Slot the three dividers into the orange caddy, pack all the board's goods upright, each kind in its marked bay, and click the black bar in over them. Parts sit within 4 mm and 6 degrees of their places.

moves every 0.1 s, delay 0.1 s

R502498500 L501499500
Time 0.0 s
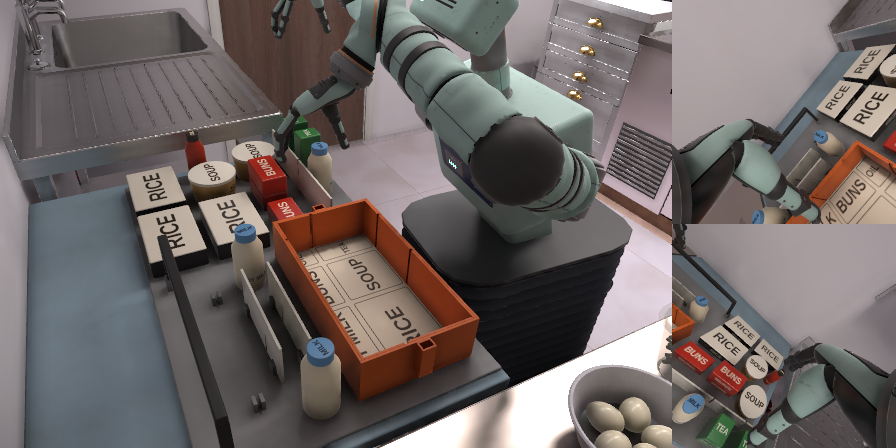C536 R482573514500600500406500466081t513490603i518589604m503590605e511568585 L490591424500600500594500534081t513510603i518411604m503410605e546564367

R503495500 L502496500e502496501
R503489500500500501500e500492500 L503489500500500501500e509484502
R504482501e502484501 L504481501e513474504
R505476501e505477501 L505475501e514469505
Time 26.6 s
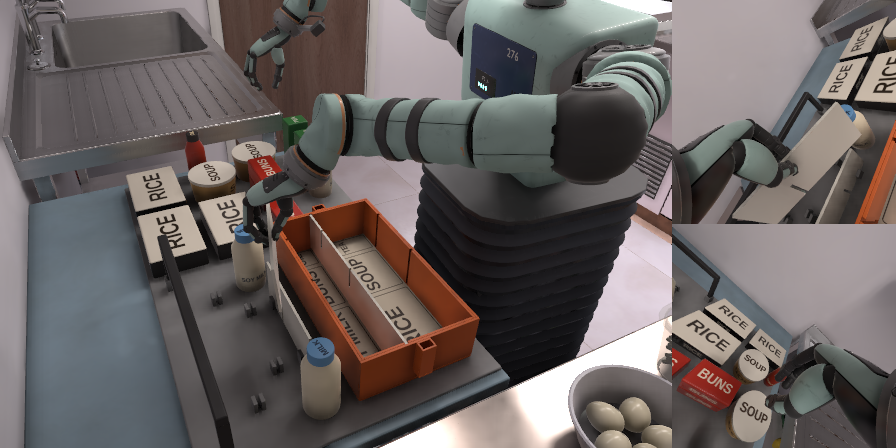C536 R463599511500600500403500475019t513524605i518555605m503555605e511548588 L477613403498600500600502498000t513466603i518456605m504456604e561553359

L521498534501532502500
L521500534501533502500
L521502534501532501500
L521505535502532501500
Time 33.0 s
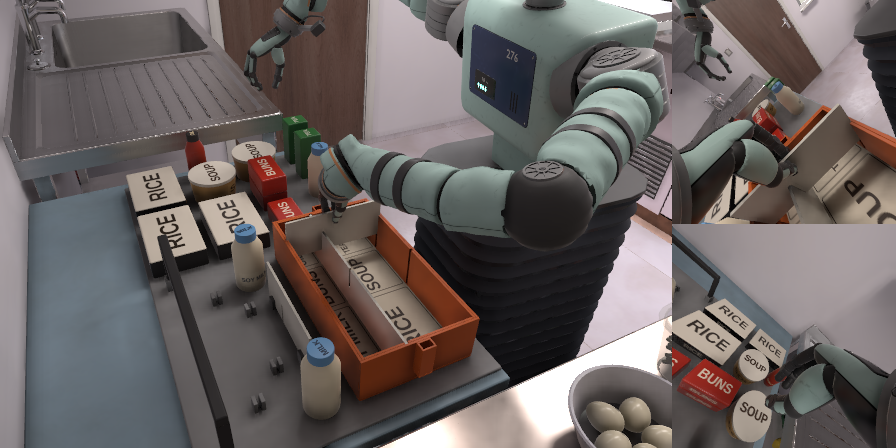C536 R463599511500600500403500475019t513524605i518555605m503555605e511548588 L498633439501599511538509408000t513466603i518456605m504456604e555575362

L501500499
L499500501
L500500501
L502500500
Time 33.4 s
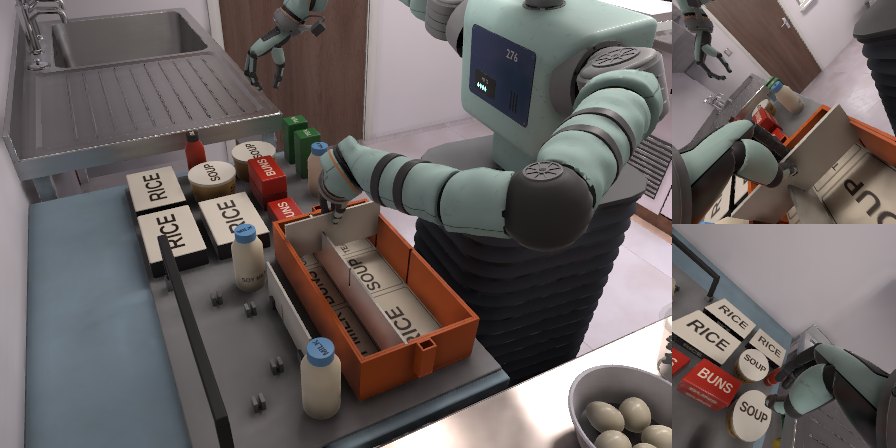C536 R463599511500600500403500475019t513524605i518555605m503555605e511548588 L498634439501599511538509408000t513466603i518456605m503456605e554575362

hold
hold
hold
L502501499
L502505499
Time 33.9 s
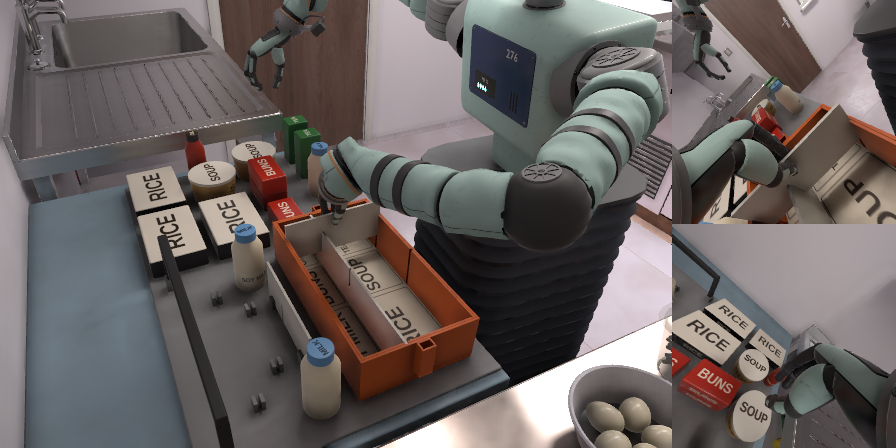C536 R463599511500600500403500475019t513524605i518555605m503555605e511548588 L498634439501599511538509408000t513466603i518456605m503456605e554576362

L501510500
L501513500
L502512500
L502509500
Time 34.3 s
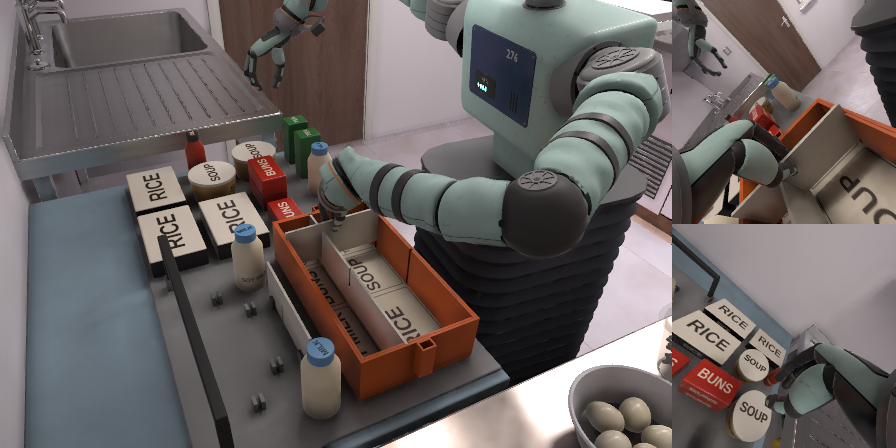C536 R463599511500600500403500475019t513524605i518555605m503555605e511548588 L498639439501599511538510408000t513466603i518456605m503456605e554579363

L502506500
L501504500
L501501500t506461472
hold
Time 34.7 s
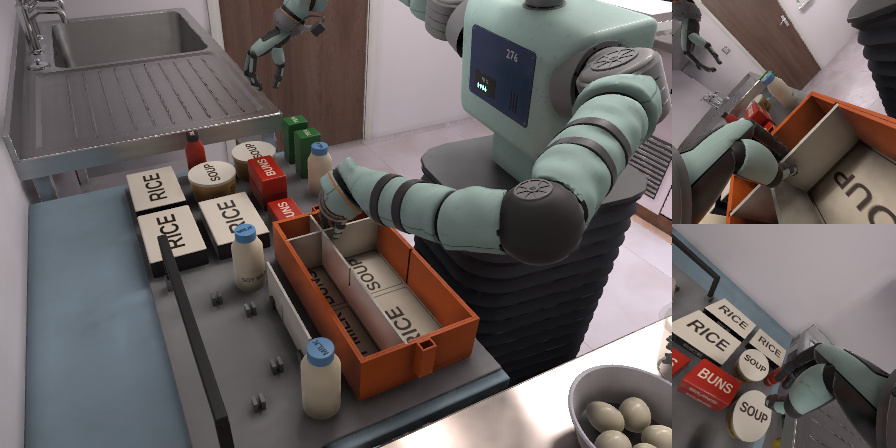C536 R463599511499600500403499475019t513524605i518555605m503555605e511548588 L498642439501599511538510408000t513466603i518456605m503456605e554581363

hold
L501501500t503469481i497526484m501511494
Lt501488495i499509496m500504498
Lt500501500i500499500m500499500
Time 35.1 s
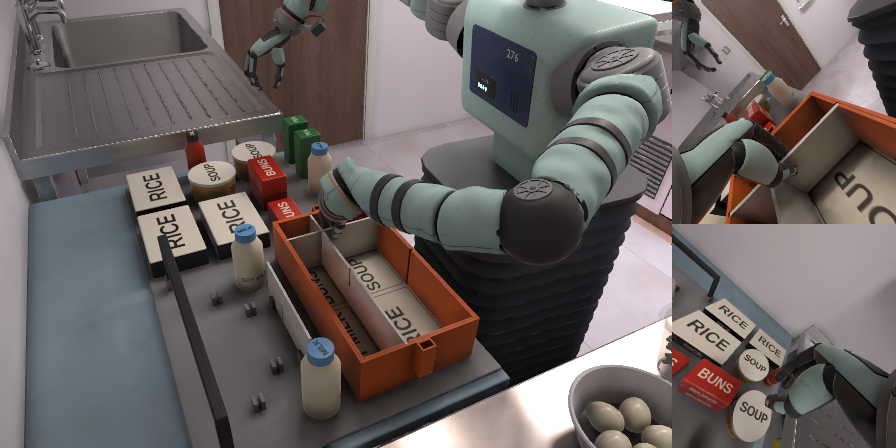C536 R463599511500600500403499475019t513524605i518555605m503555605e511548588 L498642439501599511538510408000t512466603i518456605m503456605e554581363

L501500499t500501500
L501499499t500501500i500498500m500498500
Lt500501500i500498500m500498500
L501497500t500505500i500494500m500494500
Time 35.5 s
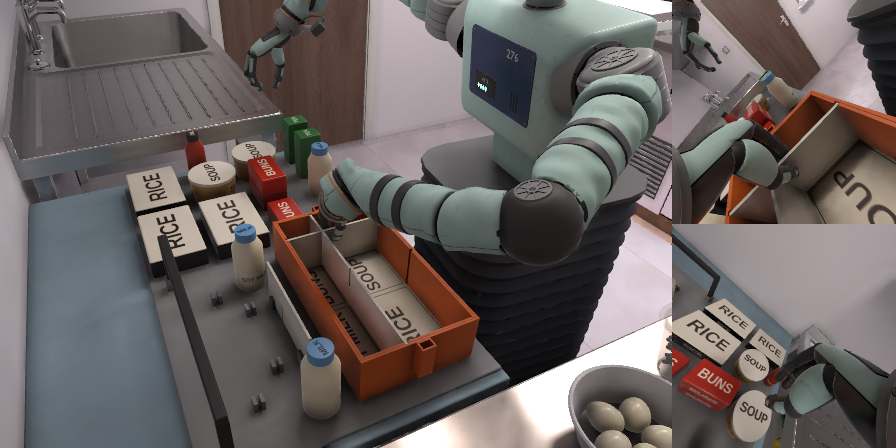C536 R463599511500600500403500475019t513524605i518555605m503555605e511548588 L498642439501599511538509408003t513469604i518453606m503453605e554581363

L501496500t500510500i500490499m500491500
L502492500t500507500i500492499
L502487500t500504501i500496500e499490499
L501475500
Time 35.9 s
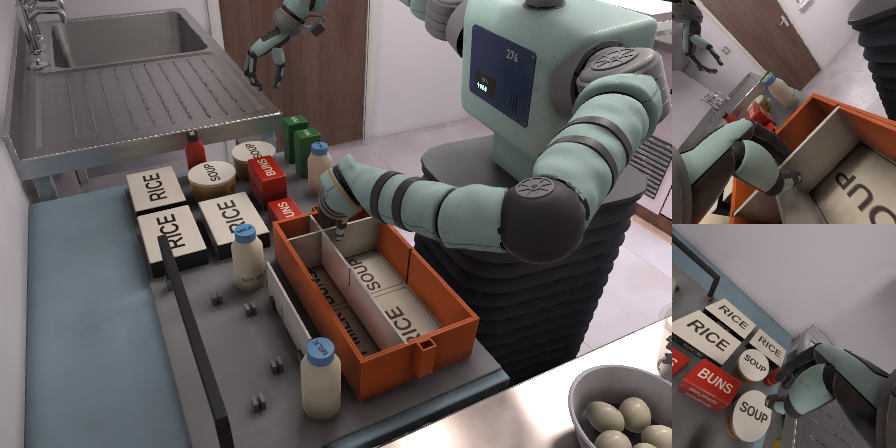C536 R463599511500600500403500475019t513524605i518555605m503555605e511548588 L498639439501599511538509408019t512476604i518445605m503445605e554578362

L501463500
L501459500
L501463500
L501473500
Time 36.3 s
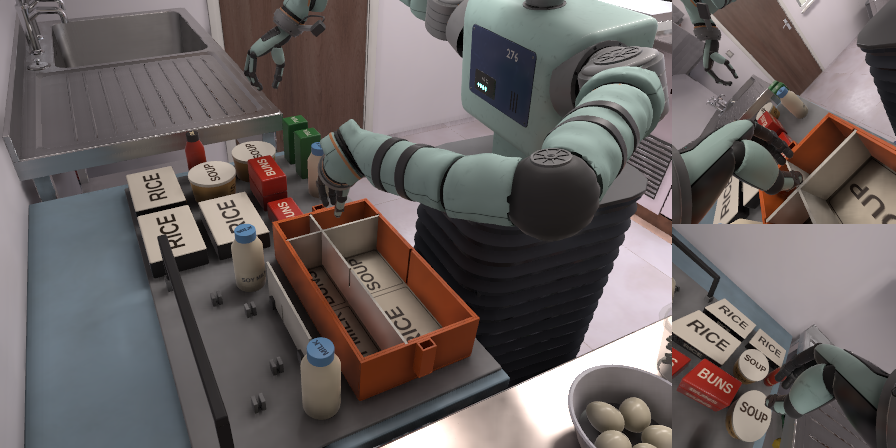C536 R463599511500600500403500475019t513524605i518555605m503555605e511548588 L498623439501599511538509408020t513477605i518445605m503445605e555569361

L501483500
L501491500
hold
hold
